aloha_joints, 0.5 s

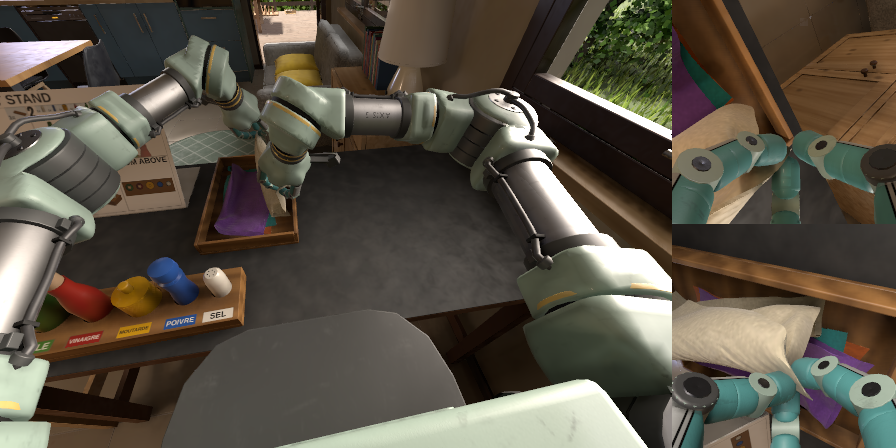R joints 94 17 -84 106 -143 99 86, 547 34 128, 47 22 -85, -81 49 -32, 0, tips 0 -1 139, 10 8 148, -7 5 146. L joints 93 15 -81 55 -132 79 23, 768 90 144, 57 -15 -81, 82 9 56, 5, tips 0 15 147, 8 -3 146, -8 -3 146. Torso joints 244. Base. Head -10 48. Camera 105 -13 478, 65 -12 -75, -17 -98 0
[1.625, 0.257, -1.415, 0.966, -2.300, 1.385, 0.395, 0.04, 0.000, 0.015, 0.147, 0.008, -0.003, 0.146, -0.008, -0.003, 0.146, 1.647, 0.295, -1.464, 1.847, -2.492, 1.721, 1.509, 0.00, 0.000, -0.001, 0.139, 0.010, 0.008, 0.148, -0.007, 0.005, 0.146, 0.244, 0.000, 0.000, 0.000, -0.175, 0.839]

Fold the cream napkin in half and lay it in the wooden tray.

[1.592, 0.278, -1.413, 0.995, -2.317, 1.350, 0.421, 0.00, 0.000, 0.014, 0.147, 0.003, -0.003, 0.144, -0.005, -0.003, 0.145, 1.627, 0.270, -1.468, 1.828, -2.512, 1.717, 1.536, 0.00, 0.000, 0.005, 0.135, 0.003, 0.002, 0.144, -0.003, 0.002, 0.144, 0.244, 0.000, 0.000, 0.000, -0.176, 0.839]
